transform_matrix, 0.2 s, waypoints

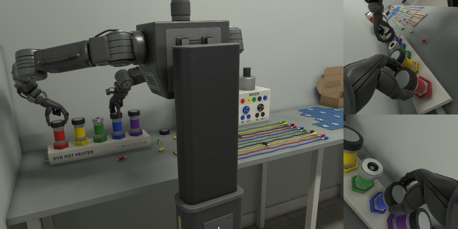R 488 147 177, 0 0 -100, 99 16 0, 52, tips 13 7 105, 20 72 105, 6 72 106, -9 34 48, -18 34 43. L 502 413 178, 1 0 -100, -4 100 0, 52, tips 14 -8 105, 20 -73 105, 5 -72 105, -8 -35 48, -18 -34 44. Base. Camera -825 452 528, 88 -40 -27, -43 -90 -4
right matrix: -0.158 0.987 -0.003 0.488 0.987 0.158 0.003 0.147 0.003 -0.002 -1.000 0.177; gripper: 0.052; thumb: 0.013 0.007 0.105; index: 0.020 0.072 0.105; middle: 0.006 0.072 0.106; ring: -0.009 0.034 0.048; little: -0.018 0.034 0.043
left matrix: -0.999 -0.037 0.011 0.502 -0.037 0.999 0.002 0.413 -0.011 0.002 -1.000 0.178; gripper: 0.052; thumb: 0.014 -0.008 0.105; index: 0.020 -0.073 0.105; middle: 0.005 -0.072 0.105; ring: -0.008 -0.035 0.048; little: -0.018 -0.034 0.044
base: 0.000 0.000 0.000

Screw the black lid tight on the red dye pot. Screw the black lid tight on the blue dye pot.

right matrix: -0.045 0.999 0.000 0.487 0.999 0.045 -0.003 0.147 -0.003 0.000 -1.000 0.178; gripper: 0.038; thumb: 0.015 0.026 0.103; index: 0.019 0.062 0.105; middle: 0.005 0.063 0.104; ring: -0.008 0.034 0.049
left matrix: -0.997 0.073 0.001 0.500 0.073 0.997 -0.001 0.412 -0.001 -0.001 -1.000 0.178; gripper: 0.037; thumb: 0.013 -0.026 0.103; index: 0.019 -0.063 0.106; middle: 0.005 -0.063 0.104
base: 0.000 0.000 -0.001
